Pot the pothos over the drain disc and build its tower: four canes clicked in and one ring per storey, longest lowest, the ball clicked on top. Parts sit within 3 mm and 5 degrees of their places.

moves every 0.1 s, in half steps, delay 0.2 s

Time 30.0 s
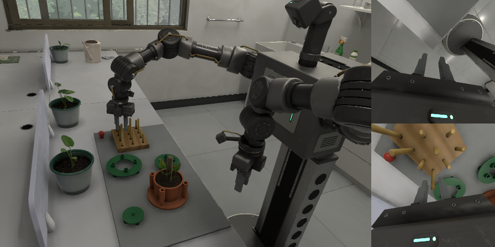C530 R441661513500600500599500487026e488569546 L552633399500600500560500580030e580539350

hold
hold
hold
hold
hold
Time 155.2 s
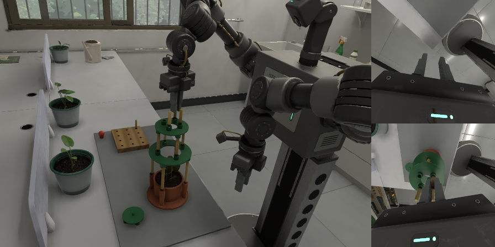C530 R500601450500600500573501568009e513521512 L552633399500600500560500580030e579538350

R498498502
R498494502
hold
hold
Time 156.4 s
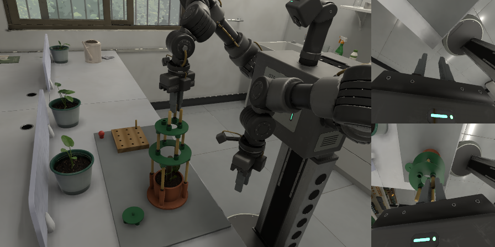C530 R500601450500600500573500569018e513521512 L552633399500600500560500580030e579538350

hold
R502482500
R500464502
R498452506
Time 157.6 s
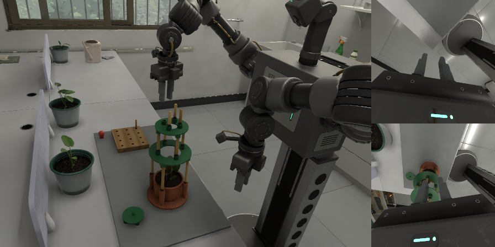C530 R489602472500600500567500574026e510519529 L552633400500600500560500580030e579538350

R453564603500484500500e480538579
R450566605500482500500
R451564601500482500500e479556577
R453566603502482500500e481562575
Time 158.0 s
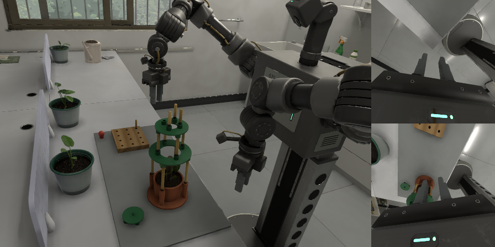C530 R479615494500600499559500581026e504527547 L552633399500600500560500580030e579538350

R453568601502482502500e489556569
R453568599500482502500e491560568
R455568599500484502500e493564564
R453572599500484500500e496564558
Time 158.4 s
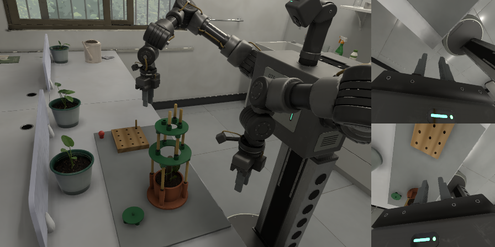C530 R469630515500600500547500588026e501539563 L552633399500600500560500580030e579538350

R453574599502484500500e498568554
R455574595502486502500e499566546
R455578593500488502500e499570540
R460580583500488502500e498568530
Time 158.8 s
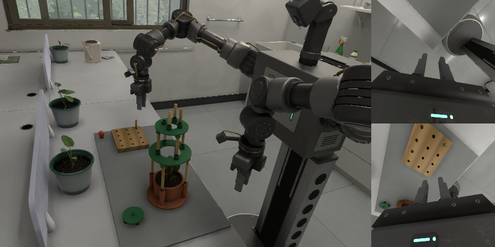C530 R459645536501600500537500593026e500552575 L552633399500600500560500580030e579538350

R467578572500490502500e497564520
R479566547e495556510
R489548519e496542504
R496530504e498526502
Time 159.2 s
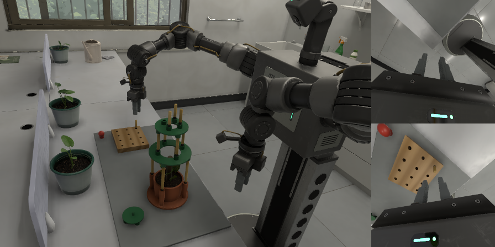C530 R451661553500600500530500596026e499566582 L552633399500600500560500580030e579538350

R500516498
R500508498
hold
hold
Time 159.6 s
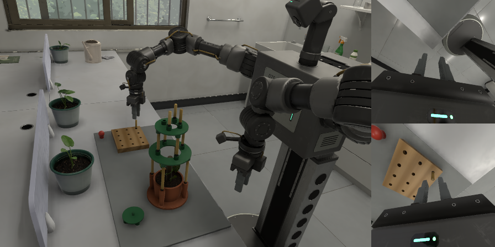C530 R451667554500600500529501596026e499573583 L552633399500600500560500580030e579538350

hold
hold
hold
R500498498
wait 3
R502518500
R502536500502498498500
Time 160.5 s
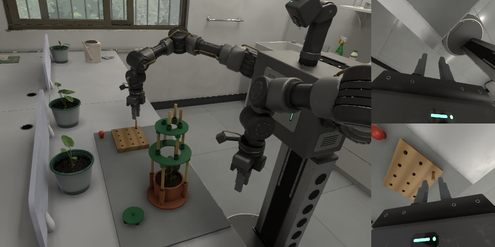C530 R451667554500600499529501596026e499573582 L552633399500600500560500580030e579538350

R500548500
R500544498
R500526500
R502508500
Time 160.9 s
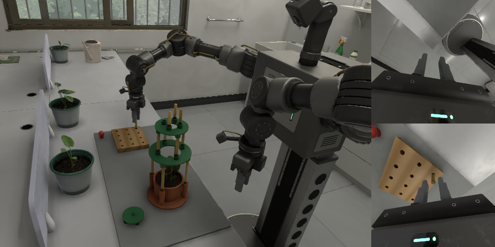C530 R451673553501600500529499596026e497576581 L552633399500600500560500580030e579538350

hold
R500500500500500500474
hold
R500500500
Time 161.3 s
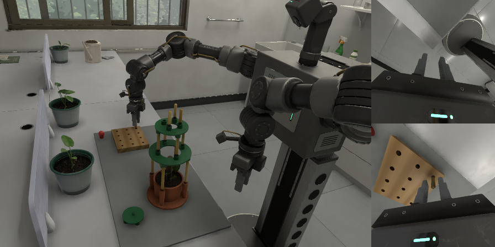C530 R451677554500600500529499596026e497578580 L552633399500600500560500580030e579538350

hold
hold
hold
hold
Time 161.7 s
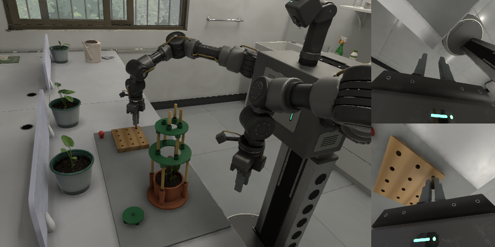C530 R451677554501600500529499596009e497578580 L552633399500600500560500580030e579538350

hold
R500482500
R502462496
R507438484
R512424467
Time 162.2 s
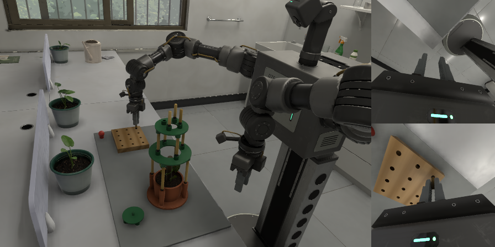C530 R451676554501600500529499596008e497577580 L552633399500600500560500580030e579538350

R522416441500500500500
R530414420
R534416412e492448467
R535418406e491436455
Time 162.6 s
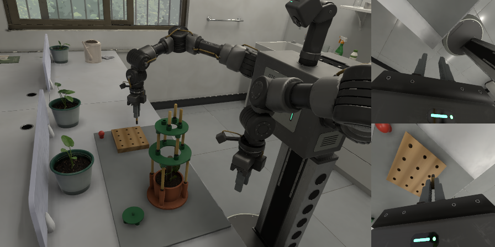C530 R453661547500600500529500596008e498570581 L552633399500600500560500580030e579538350

R535422406e492434447
R537422402e496426440
R537424402e498432438
R537426400e503432432
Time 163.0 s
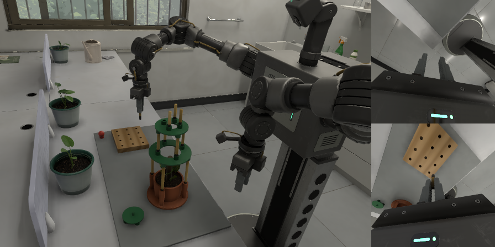C530 R460644528500600500529500596008e497558573 L552633399500600500560500580030e579538350

R537428400e507432428
R539428401e509438426
R537428400e515436423
R537430400e522438419
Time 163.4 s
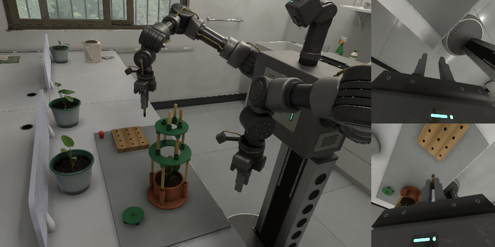C530 R468629507500600500529500596008e497543559 L552633399500600500560500580030e579538350

R537430398e524446417
R539432399e526454418
R537432398e536446414
R537434398e542450411
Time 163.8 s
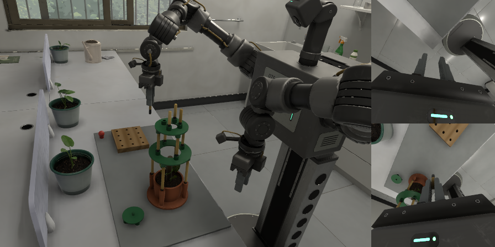C530 R476614486500600500529500596008e501531541 L552633399500600500560500580030e579538350

R539436399e543462409
R539438399e543472409
R535444402498500500500e553470409
R532458412e554476418
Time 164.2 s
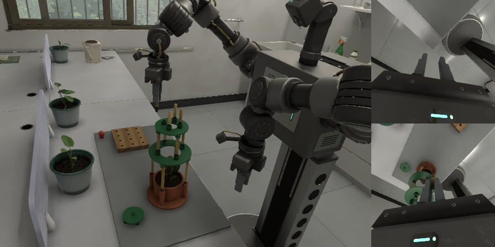C530 R484600465500600500529500596008e510521522 L552633399500600500560500580030e579538350

R522484441e532490446
R512506471
R500516494
R498516502
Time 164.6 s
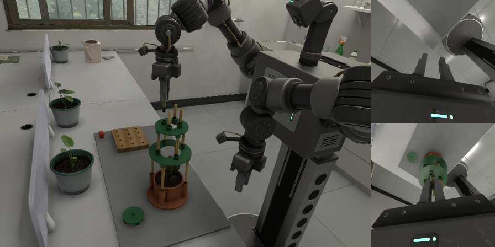C530 R491591447500600500529500596008e519517506 L552633399500600500560500580030e579538350

R498508502
hold
R502500498
hold
